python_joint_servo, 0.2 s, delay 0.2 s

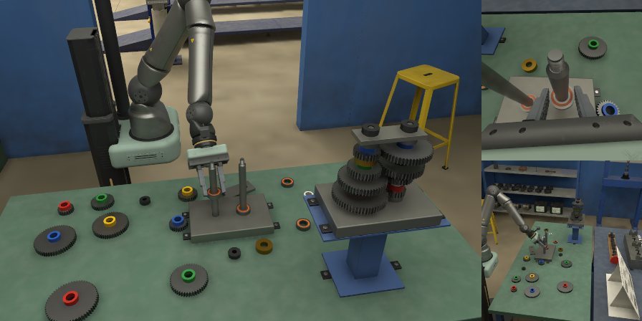R joints 13 30 -55 134 -12 -16 41, 225 -472 116, 7 -72 -69, -99 -11 1, 40. Torso joints 477. Base. Camera 170 -1362 797, 12 83 -55, 99 -16 -2
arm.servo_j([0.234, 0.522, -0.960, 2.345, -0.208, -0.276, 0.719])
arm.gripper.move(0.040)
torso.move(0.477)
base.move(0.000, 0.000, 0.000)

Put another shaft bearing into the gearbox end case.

arm.servo_j([0.312, 0.685, -0.871, 2.350, -0.204, -0.420, 0.810])
arm.gripper.move(0.000)
torso.move(0.476)
